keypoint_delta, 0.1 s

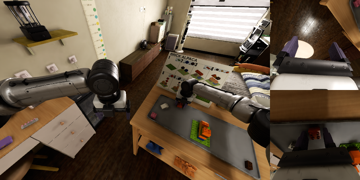R 327 541 420, 1 100 -1, 91 -1 -42, 46. L -79 319 200, 0 100 0, 100 0 0, 94. Base. Camera 571, 0 69 72, 100 0 0

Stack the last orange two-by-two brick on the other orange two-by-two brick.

R500502500525500489475500511 L500500500
